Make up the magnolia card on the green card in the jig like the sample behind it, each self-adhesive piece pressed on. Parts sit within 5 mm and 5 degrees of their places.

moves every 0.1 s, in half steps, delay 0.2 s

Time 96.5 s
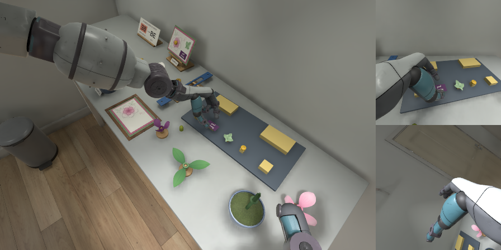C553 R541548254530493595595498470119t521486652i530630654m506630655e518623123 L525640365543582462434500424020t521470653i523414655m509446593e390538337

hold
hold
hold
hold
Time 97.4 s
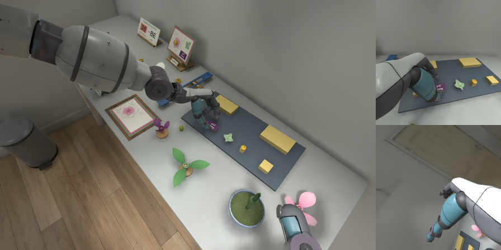C553 R541548254530493595595499470119t521486652i530630654m506630655e518623123 L525643365543582463435500424020t521470653i523414655m509446593e391540337

L500514500
L501506498
L501504498
hold
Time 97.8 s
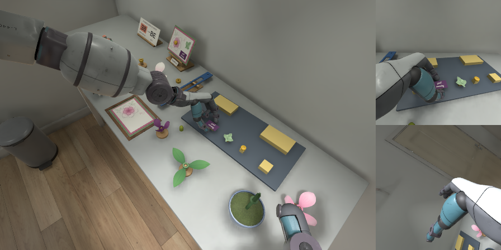C553 R541548254530493595595499470119t521486652i530630654m506630655e518623123 L525646365544582463435500424020t521470653i523414655m509446593e392542337

hold
Lt500498500i500502500
Lt500495500i500505500
Li500506500
Lt500495500i501506500
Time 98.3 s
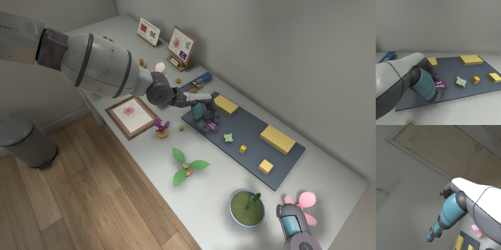C553 R541548254530493595595499470119t521486652i530630654m506630655e518623123 L525647365544582463435500424018t522469653i523415655m509446593e392542337

Lt500496500
Lt500500499
Lt500498499i500504499m500500497
Lm500500496
Lt500496500i500505499
Li501505499m500500496
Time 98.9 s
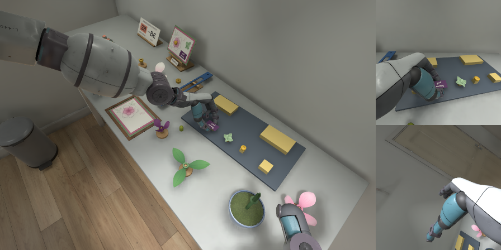C553 R541548254530493595595499470119t521486652i530630654m506630655e518623123 L525647365544582463435500424012t522465653i523420655m509446591e392542337

hold
Lm500500497
L500498500
hold
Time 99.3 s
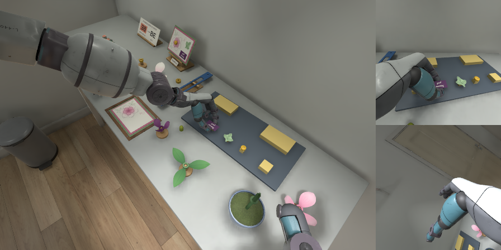C553 R541548254530493595595499470119t521486652i530630654m506630655e518623123 L525647365544582463435500424011t521465653i523420655m509446587e392542337

L500496500
hold
hold
L500498500
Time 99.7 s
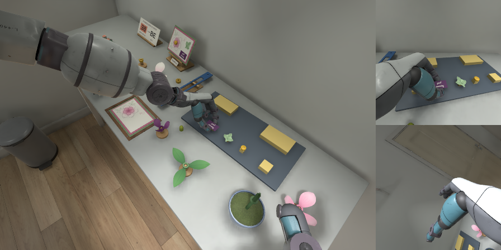C553 R541548254530493595595499470119t521486652i530630654m506630655e518623123 L525646365543582463435500424012t521465654i523420655m509446586e392542337

L500492500
L500488500
L500482500
L499478502
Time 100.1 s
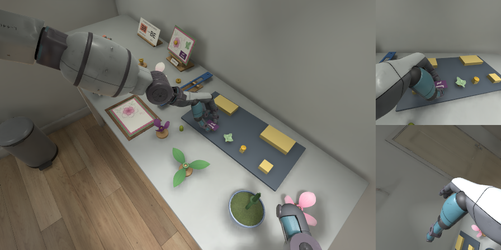C553 R541548254530493595595499470119t521486652i530630654m506630655e518623123 L525645365544582463435500424012t521465654i523420655m509446586e392541337

L497470500
L492460501498502499500
L477450501
L458444504500502500500
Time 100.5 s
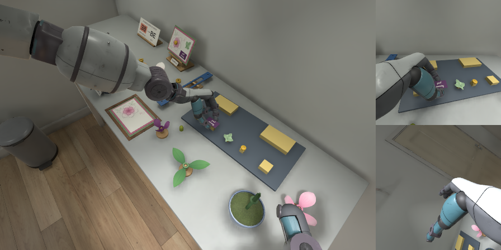C553 R541548254530493595595499470119t521486652i530630654m506630655e518623123 L525640365544582463435500424012t521465654i523420655m509446586e389538338

L438440504500504500500
L418450504e401496500
L405464505499504502500
L402470506
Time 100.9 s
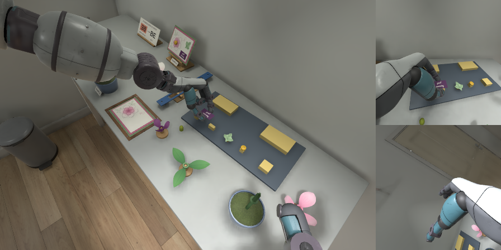C553 R541548254530493595595499470119t521486652i530630654m506630655e518623123 L514628366543582462433500426012t521465654i523420655m509446586e372534338

L398484505500504500500
L398490505498504499500
L396500506497504500500t501496499i500504499
L396504506
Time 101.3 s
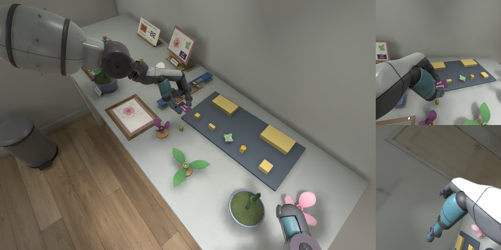C553 R541548254530493595595499470119t521486652i530630654m506630655e518623123 L493623367542582461432501427012t521465654i523420655m509446585e347540334

L399512506499504502500
L399520506500504500500
L402530506500504500500
L406540506
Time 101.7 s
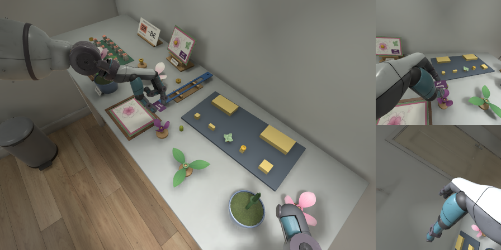C553 R541548254530493595595498470119t521486652i530630654m506630655e518623123 L471625368541582460430500428012t522465653i523420655m509446585e326552327

L419548506497504500500e447538467
L432554505e460526473
L450554504
L469548502500502500500
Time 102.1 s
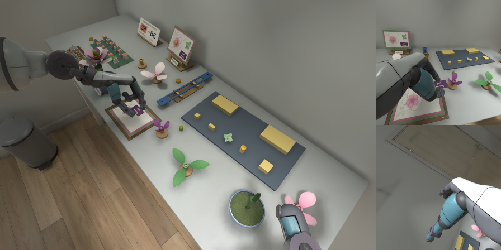C553 R541548254530493595595498470119t521486652i530630654m506630655e518624124 L452634369541582459429500430012t522465653i523420655m509446585e314561319

L484536501
L492528501
L499514502
L500506500
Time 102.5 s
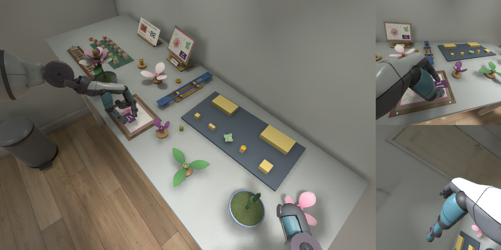C553 R541548254530493595595498470119t521486652i530630654m506630655e518624124 L446643369540581458428500431012t522465653i523420655m509446585e313564318

hold
hold
L500506500500502500500
L500514500
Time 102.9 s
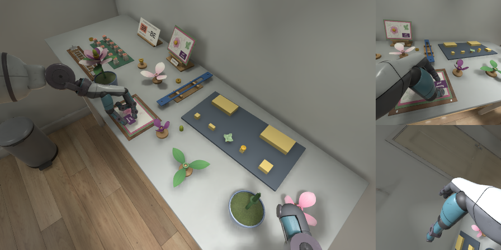C553 R541548254530493595595499470119t521486652i530630654m506630655e518624124 L446644370540581458428500431012t522465653i523420655m509446585e313564318

L500518500
L498518499
L498514499
L500510500
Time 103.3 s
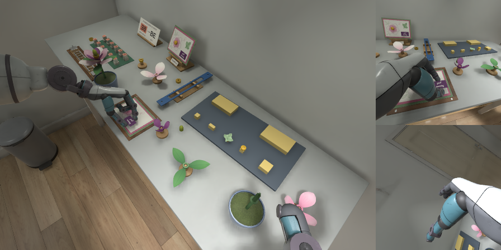C553 R541548254530493595595499470119t521486652i530630654m506630655e518624124 L446647369540581458427500431012t522465653i523420655m509446585e314564319

L500506500502502501500
L500504500t500497499i500503499
L500502500500500500500t500499500i500501500
Lt500501500i500499500
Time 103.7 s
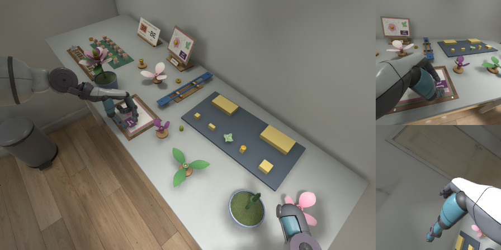C553 R541548254530493595595499470119t521486652i530630654m506630655e518624124 L446649369539582458427500432012t522465653i523420655m509446585e315564319

hold
Lt500501500i500499500
Lt500501500i500499500
Lt500503500i499497500
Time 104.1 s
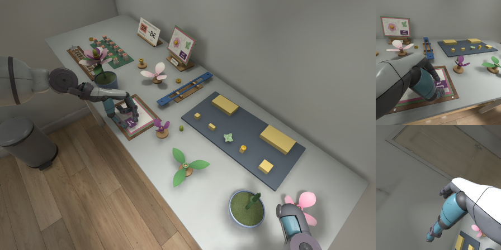C553 R541548254530493595595499470119t521486652i530630654m506630655e518624124 L446649369539582458427500432014t522467653i523419655m509446585e315564319

Lt500505500i499494500m500500502
Lt500503500i499495500m500501504
Lm500500506
Lm500501504
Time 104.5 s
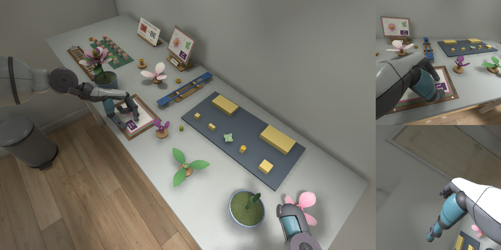C553 R541548254530493595595499470119t521486652i530630654m506630655e518624124 L446649369539582458427500432020t521471654i522414655m509446587e315564319

Lm499500503
Lm499499502
hold
Lm500499501
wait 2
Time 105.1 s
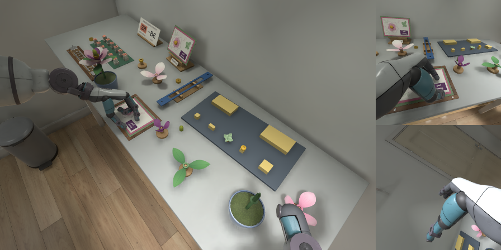C553 R541548254530493595595499470119t521486652i530630654m506630655e518624124 L446649369539582458427500432021t521470653i522413655m508446593e315564319

L498490499493500510500
L497480498485500517500
L491480491482502521500e516472512
L485490484483502520500e511480508
L483498483488502516500e504482505
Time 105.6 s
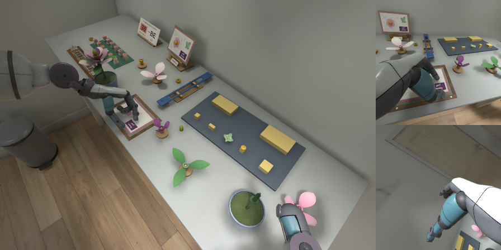C553 R541549254530493595595499470119t521486652i530630654m506630655e518623123 L444646368531581451427487432021t521470653i522413655m508446593e317561321

L482516484492500511500
L493512493
L500504500
L498508499
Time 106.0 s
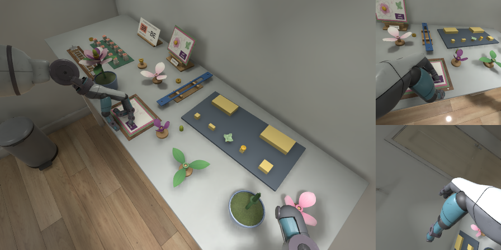C553 R541548254530493595595498470119t521486652i530630654m506630655e518624124 L441647365525580446429477434021t521470653i522413655m508446593e317559322

L498506499i500501500
L498508499
L498510499
hold
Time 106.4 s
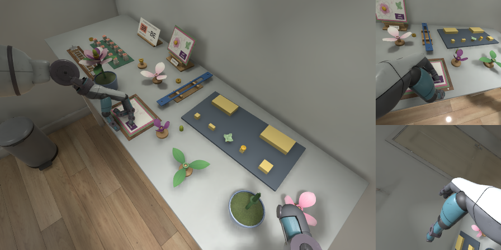C553 R541548254530493595595499470119t521486652i530630654m506630655e518624124 L441648365525580446428478434020t521470653i523414655m508446593e318558322

Li500500499
hold
Li499499500
L498504499t500502500i498497500
L500490500500498500500i498496500
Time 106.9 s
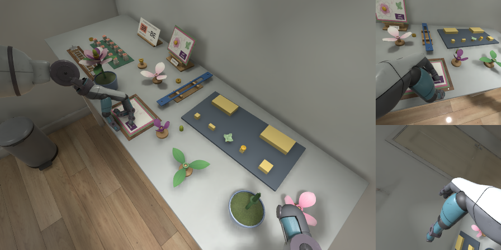C553 R541548254530493595595499470119t521486652i530630654m506630655e518624124 L441648365525580446428478434020t521470653i523415654m508445593e318558322

L503474500500494500500t500502500i498495500
L512454497503488500500
L524442495504484498500i500500501
L545436488504480498500
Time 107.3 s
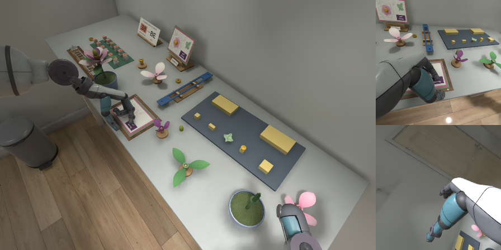C553 R541548254530493595595498470119t521486652i530630654m506630655e518624124 L442644365527580447431478431024t521472653i522410654m508445593e315560320

L567436487506478499500i500501500
L583444484506476499500
L589456483506474499500
L595466482505474496500
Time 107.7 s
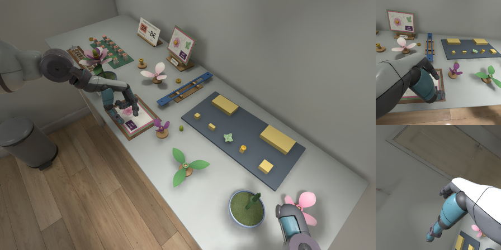C553 R541548254530493595595498470119t521486652i530630654m506630655e518624124 L453631363535582455442482421024t521473653i522411655m508445593e317558321

L597474482505474496500
L599482480507474497500
L599488480507474497500
L600492481506474499500
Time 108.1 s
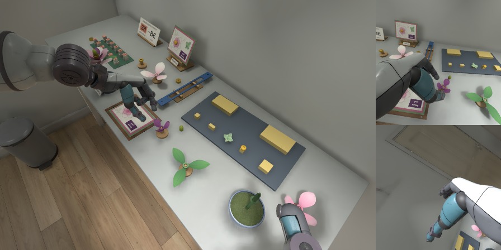C553 R541548254530493595595498470119t521486652i530630654m506630655e518624124 L473624360544583466457486411024t521473653i522411655m508445593e330550329

L600498481506474499500
L600502481507474497500
L600508481507474497500e626470520
L600514481506474499500
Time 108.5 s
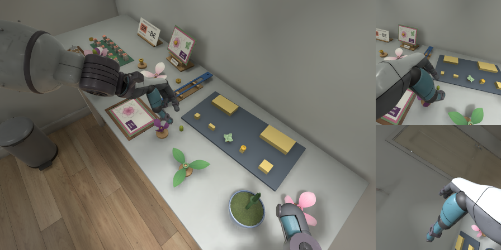C553 R541548254530493595595499470119t521486652i530630654m506630655e518624124 L495623357551583478474490404024t521473653i522411655m508445593e354539336

L599520480506474499500
L597528482506474499500
L596530483507474497500
L586540483507474497500
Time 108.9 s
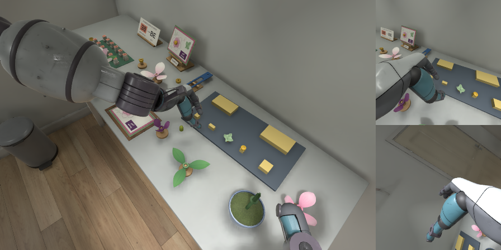C553 R541549254530493595595499470119t521486652i530630654m506630655e517623123 L516626353555583491492494400024t521473653i522411655m508445593e382536338

L573548484506476499500
L555546488506480499500
L537542493506484499500
L520536497503490500500
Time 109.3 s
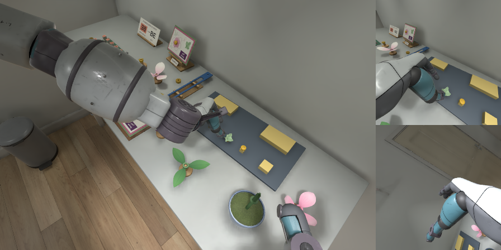C553 R541548254530493595595499470119t521486652i530630654m506630655e517623123 L534634350557582504510498400024t521473653i522411655m508445593e407539334

L510526497503494500500
L503514500
L500504500500498500500
hold
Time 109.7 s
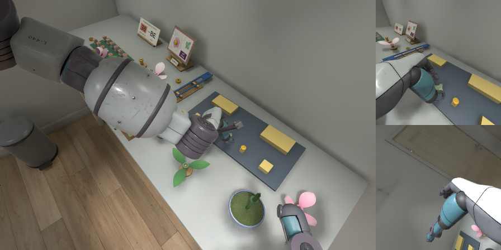C553 R541548254530493595595499470119t521486652i530630654m506630655e517623123 L539641350556582510516500401024t521473653i522411655m508445593e414542332

hold
L500508500
L500516500
L501520498
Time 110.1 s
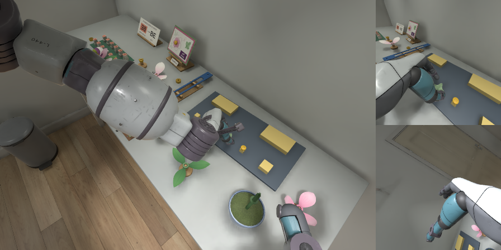C553 R541548254530493595595499470119t521486652i530630654m506630655e518623123 L539641350556582510517500401024t521473653i522411655m508445593e415542332

L500520500
L500516500
L500512500
L501506498
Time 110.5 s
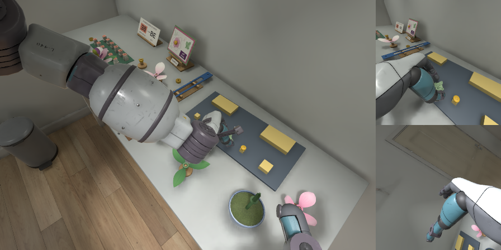C553 R541548254530493595595499470119t521486652i530630654m506630655e518623123 L539645350556582510517500402024t521473653i522411655m508445593e416544332

hold
hold
L500500500t500498500i500502500
Lt500494500i500505500
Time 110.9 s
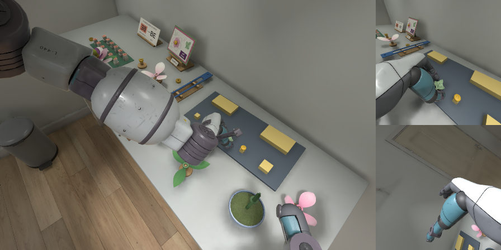C553 R541548254530493595595499470119t521486652i530630654m506630655e518623123 L539646350556582510517500401024t521472653i522411655m508445593e416545332

hold
Lt500495500i501505500
Lt500500499i501505500
Lt500497499i500502499m500500499
Li500502499m500500496
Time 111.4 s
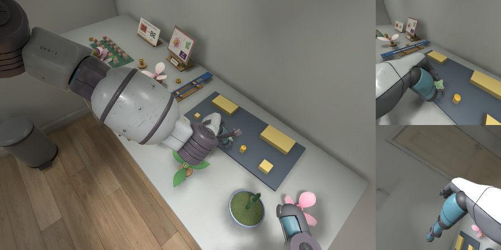C553 R541548254530493595595499470119t521486652i530630654m506630655e518623123 L539646350556582510517500401016t521468653i523417655m508445593e416545332

Lt500495499i500502499
Lm500500496
L500500500m500500496
hold
hold
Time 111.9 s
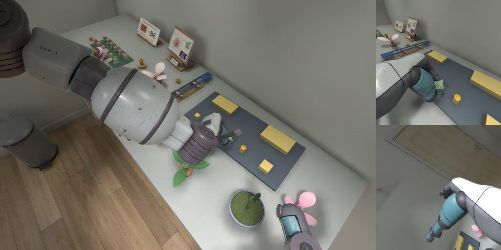C553 R541548254530493595595499470119t521486652i530630654m506630655e518623123 L539646350556582510517500401015t521467653i523417654m509445588e416545332

L500498500
L500496500
hold
L500498500
hold
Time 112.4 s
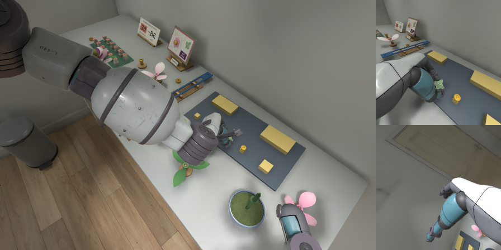C553 R541548254530493595595499470119t521486652i530630654m506630655e518623123 L539646350556582510517500401015t521467653i523417654m509445586e416545332

L500498500
L500492500
L500488500
L500482500
L499478502
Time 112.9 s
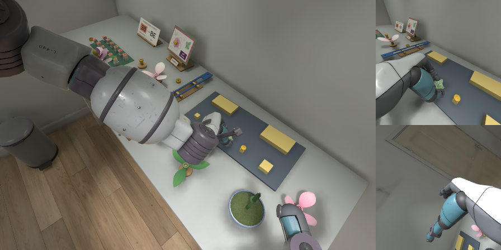C553 R541548254530493595595499470119t521486652i530630654m506630655e518623123 L539645350556582510517500401015t521467653i523417654m509445586e416544332

L496468502500504500500
L490460503500508500500
L476448510500512500500
L455444517500516500500e416476521
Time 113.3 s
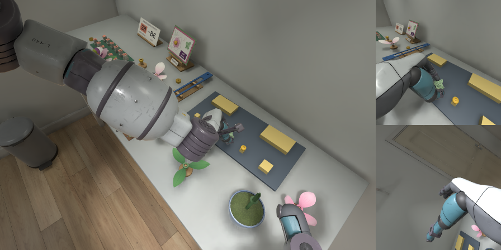C553 R541548254530493595595499470119t521486652i530630654m506630655e517623123 L538639350557582509515500401015t521467653i523417654m509445586e412540333

L431444527500520500500e384482524
L413450531498524499500
L404460534498526499500
L398472535498526499500
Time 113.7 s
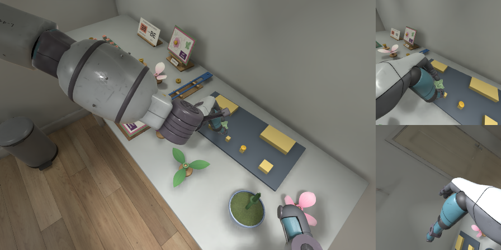C553 R541549254530493595595499470119t521486652i530630654m506630655e518624123 L527628354557582502503501400015t521467653i523417654m509445586e390536337

L395484535498526499500
L397490536498526499500
L396496538498524499500
L396504538498524499500
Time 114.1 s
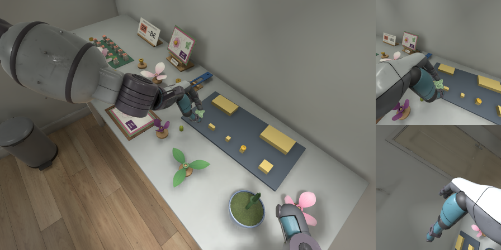C553 R541548254530493595595498470119t521486652i530630654m506630655e518623123 L508623360557582493486500401015t521467653i523417654m509445586e367537338

L397512536500524500500
L400518536500524500500
L403526536498524499500
L408534535498524499500
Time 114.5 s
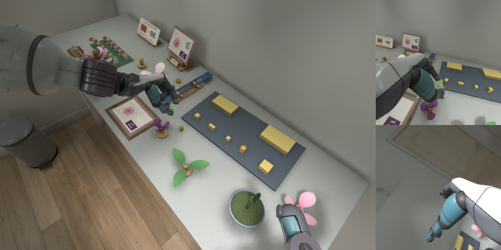C553 R541548254530493595595498470119t521486652i530630654m506630655e518623123 L483624367554582481467500406015t521467653i523417654m509445586e334548330

L416544530501524498500e443526473
L428550527501522498500
L446554520500518500500t501497500i500503500
L465552514500514500500
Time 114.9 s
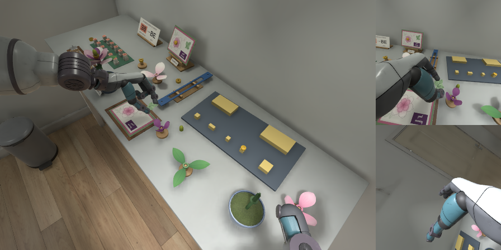C553 R541548254530493595595498470119t521486652i530630654m506630655e518623123 L464632374551582472451501413015t521467653i523417654m509445586e322554324

L480542508500512500500
L489530505
L496516502500504503500
hold
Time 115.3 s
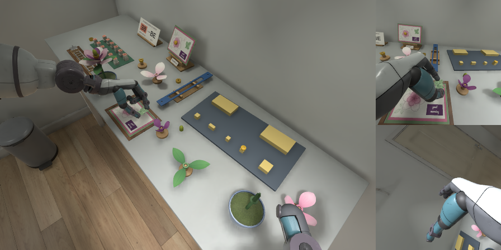C553 R541548254530493595595499470119t521486652i530630654m506630655e518623123 L457642376548581467443501418015t522466653i523416655m509445586e322554325

L501500498
hold
hold
L498506499
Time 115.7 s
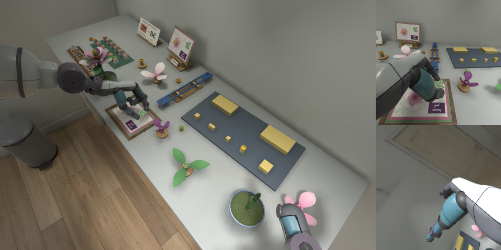C553 R541548254530493595595499470119t521486652i530630654m506630655e518623123 L457643376546582467442500419015t522466653i523416655m509445586e323554325

L497514498
L497520498
L500520497
L500518497
